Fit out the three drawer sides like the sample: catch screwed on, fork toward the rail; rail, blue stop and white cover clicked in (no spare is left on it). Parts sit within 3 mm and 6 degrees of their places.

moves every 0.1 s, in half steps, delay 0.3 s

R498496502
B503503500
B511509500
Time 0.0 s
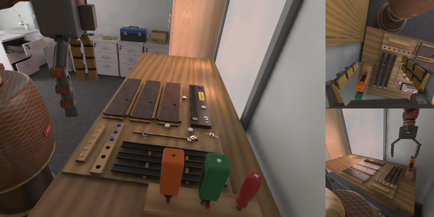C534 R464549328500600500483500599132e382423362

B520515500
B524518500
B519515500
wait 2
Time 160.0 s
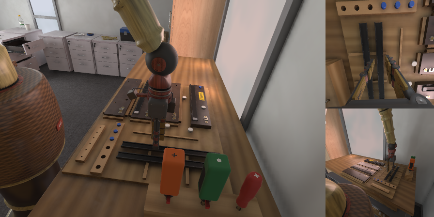C534 R504607358500600500511500599035e439455369

hold
R500496502
R499496504
hold
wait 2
R515502499
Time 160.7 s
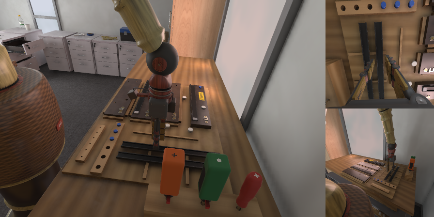C534 R505607358500600500511500599035e439455369

R531506497
R542514495
R540518494
R529518496
R516514500
R504510501
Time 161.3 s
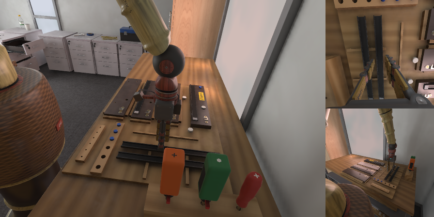C534 R511609357500600500511500599035e444460368

R500506502
hold
hold
R498496500
R498496500500500500479
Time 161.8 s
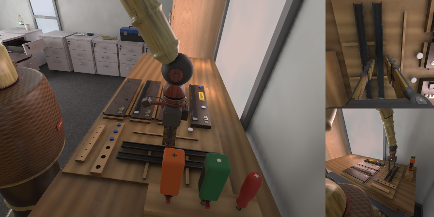C534 R514613357500600500512500599035e446463368

hold
hold
hold
hold
hold
hold
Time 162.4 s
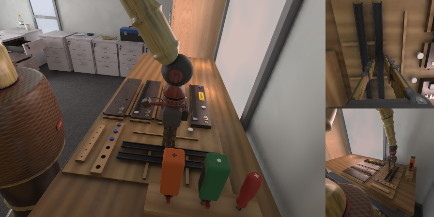C534 R514613357500600500512500599026e446463368

hold
hold
hold
R498476502
R497454503
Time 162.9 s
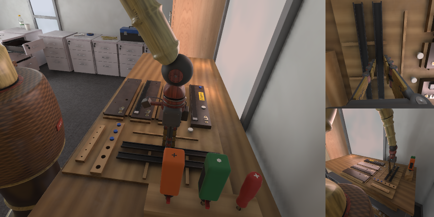C534 R514613357500600500511500599025e446463368

R499430514498504498500
R497428532500512500500
R502442564500528500500
R506464593500546502500
R507484610500558500500
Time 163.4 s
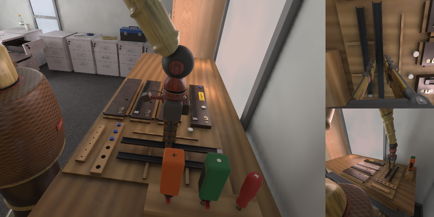C534 R514604358501600500513500599025e441456370

R506492614500564500500
R504494613502570500500
R504496611502572500500
R505496610502574498500
R505496610500574498500
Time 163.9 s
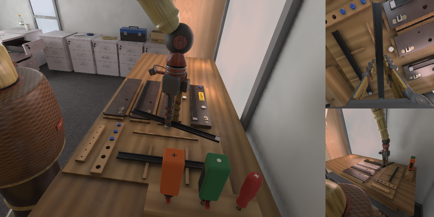C534 R516598382500600499554501584025e441454384

R504496611500574498500
R504496611502572498500
R505496610502568498500
R507494610502564500500
R507496610502552500500
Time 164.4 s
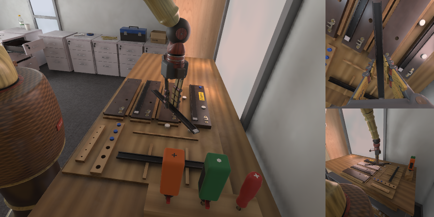C534 R518598410500600499594500535025e441457398

R505500608502540500500
R504510601502522498500
R505520591
R501534560
R500536527
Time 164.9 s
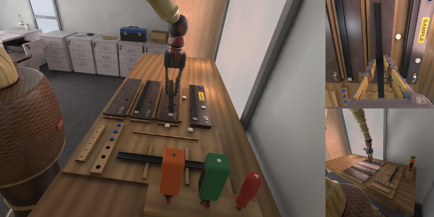C534 R520598438500600500599500490025e443462412

R499524504
hold
hold
hold
hold
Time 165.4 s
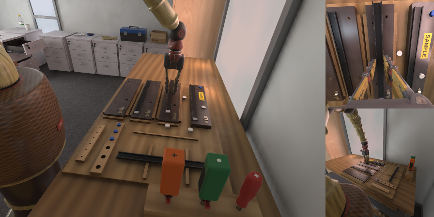C534 R521606449500600501599500488025e445468417

hold
hold
R499496496
R499496494
R499496494
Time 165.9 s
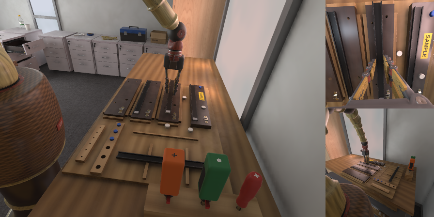C534 R521606449500600501599500489025e445468417

hold
hold
hold
R486498497
R477500495
R471502494
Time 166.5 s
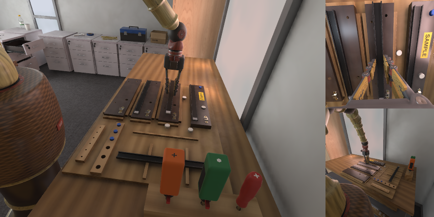C534 R521606449500600501599500489025e445468417

R477500495
R484502497
R493502496
R495502497
R497502497
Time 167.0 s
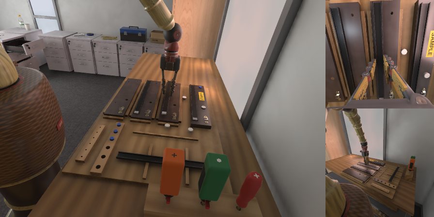C534 R516607448500600501599500489025e443466417

R497504497
R498504498
hold
hold
hold
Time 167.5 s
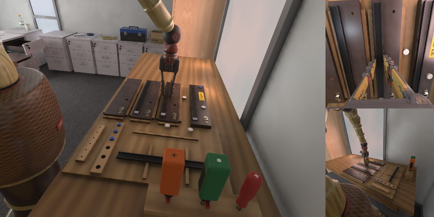C534 R515609448500600501599500488025e444467417

R497504497
R497512497
R495520497
R495524497
R497516497
R497508497
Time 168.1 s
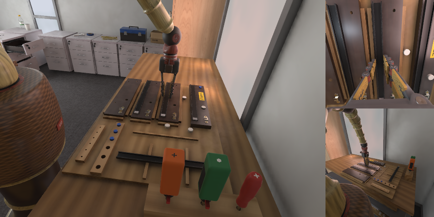C534 R515610448500600501599500489025e444468418

R498502498
R498498498
R498494498
hold
hold
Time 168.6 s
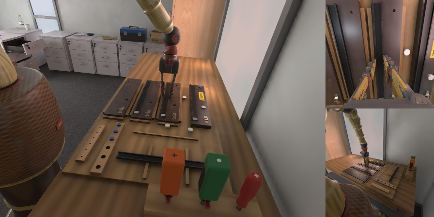C534 R516610448501600501599499489025e444468418

hold
hold
hold
R497492497
hold
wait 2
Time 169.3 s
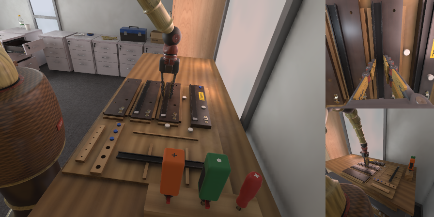C534 R516610448500600501599500489025e444468417

R498492500500500500510
hold
hold
R498494498
hold
hold
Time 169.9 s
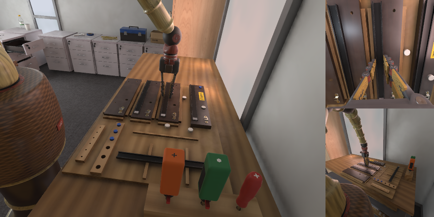C534 R515610448500600501599500489027e444468417

R498490498
R498476498
R495462485500494500500
R493452459500484500500
R489458428500472500500
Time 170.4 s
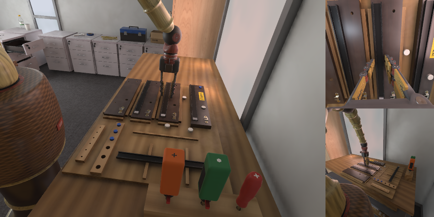C534 R516608448500600501599500489035e444467417

R487472399500462500500
R484490384500456500500
R485496380500452500500
R485498382498448500500
R485496382498446500500
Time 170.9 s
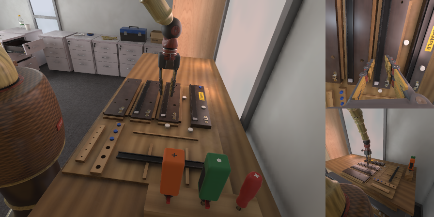C534 R513601430500600501599500514035e440458407

R483496380498444500500
R483496380498444502500
R485496380498444502500
R485498380498444500500
R485498380498444500500
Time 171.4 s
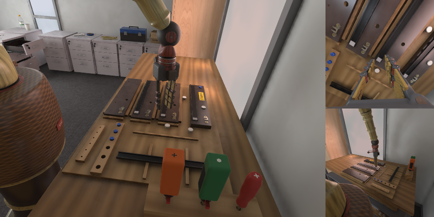C534 R510601401500600501582499557035e438453391

R483496380498444500500
R483496382498446502500
R485498382498448500500
R486500384498452500500
R486506388498458500500
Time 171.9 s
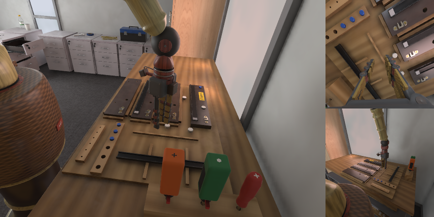C534 R506601371500600500547500588035e436452376

R487516409498464500500
R492528441498474500500
R494528472498484502500
R497514493
R498500502498498500500
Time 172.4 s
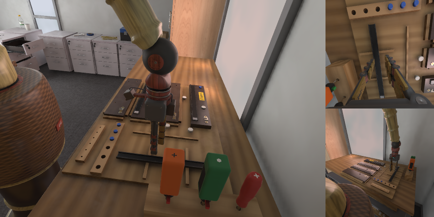C534 R503604346501600501515499599035e436454363

hold
R498496502
hold
hold
hold
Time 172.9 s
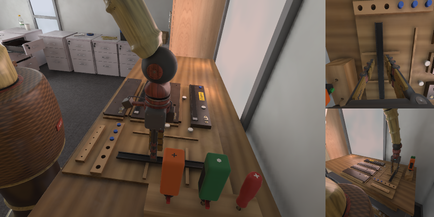C534 R503606345500600500512500599035e437456362

hold
R497496503
R499496506
hold
hold
R498498502
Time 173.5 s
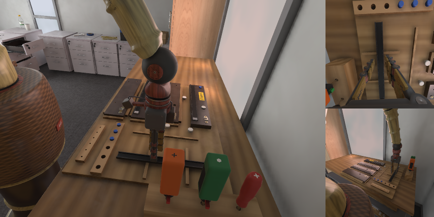C534 R503607345500600500512500599035e438456363

hold
hold
R510500500
R527504498
R540512496
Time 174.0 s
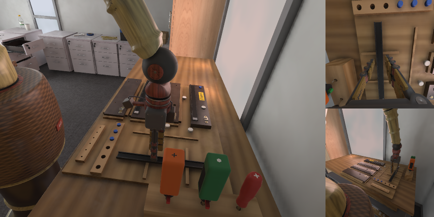C534 R503607346500600500512500599035e438456363

R542516495
R531518497
R519516498
R506512501
R500506502
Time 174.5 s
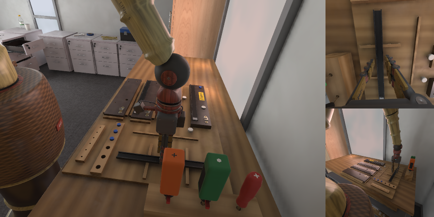C534 R512610345500600500512500599035e443462362

hold
hold
R498498502500500500479
hold
hold
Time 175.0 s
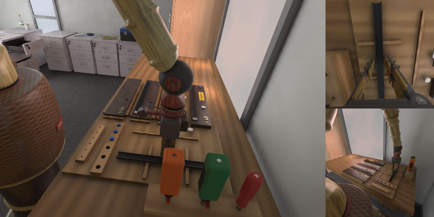C534 R513613345500600500512500599035e445464362

hold
hold
hold
hold
hold
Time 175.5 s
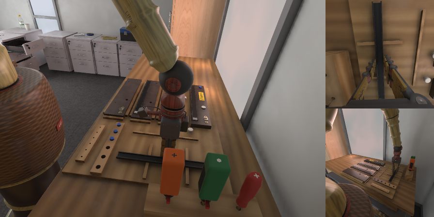C534 R513613345500600500512500599025e445464362

hold
hold
R498474502
R497452503
R493428515500504498500
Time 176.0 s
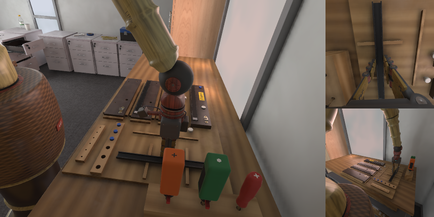C534 R513613345500600500512500599025e445464362

R483426533500508500500
R469440565500522500500
R456464591500534502500
R448486607500544502500
R447492609502546500500
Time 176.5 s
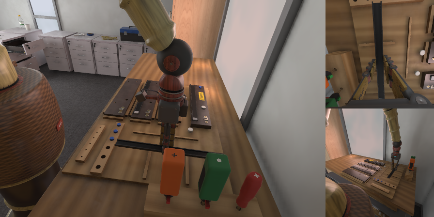C534 R510599351501600500518500598025e438454366

R447498609502550500500
R446498607502552500500
R448496607502554500500
R448496607502556500500
R447496609502556500500
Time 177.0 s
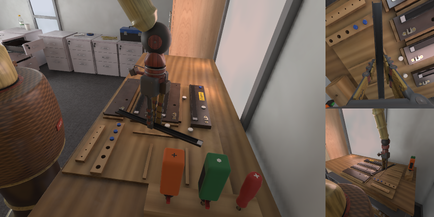C534 R498598378500600499556501583025e430447380

R446498607502556500500
R448496607502556500500
R448496607502556500500
R450496608502554500500
R448498605502552500500
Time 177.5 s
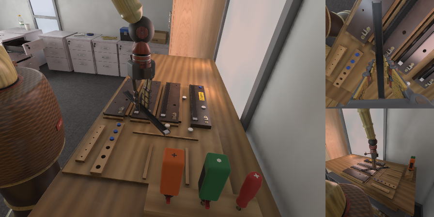C534 R485598405500600499588500547025e423443394

R448496605502550500500
R450496606502546498500
R450496606502540498500
R448500605502534500500
R451508602504520501500
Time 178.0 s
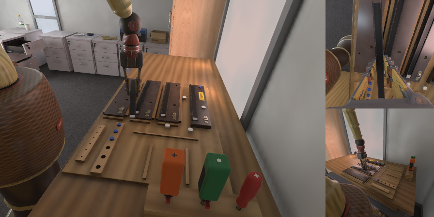C534 R473598432500600499600500504025e417442407

R458520591
R470534561
R483542531
R494528507502500500500
R500508500
